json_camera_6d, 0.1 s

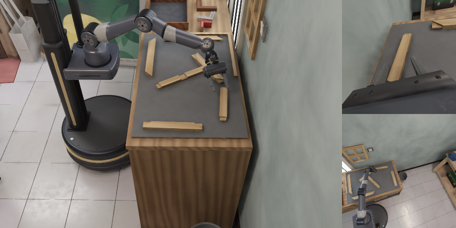R 248 -133 1745, 29 95 -9, -94 27 -23, 63. Base. Camera 1253, -1 -69 -73
{"arm": {"position": [0.248, -0.133, 1.745], "rotation": [0.192, -0.149, -0.970, -0.937, 0.266, -0.226], "gripper": 0.063}, "base": [0.000, 0.000, 0.000]}

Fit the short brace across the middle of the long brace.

{"arm": {"position": [0.254, -0.113, 1.742], "rotation": [0.192, -0.149, -0.970, -0.937, 0.265, -0.226], "gripper": 0.063}, "base": [0.000, 0.000, 0.000]}
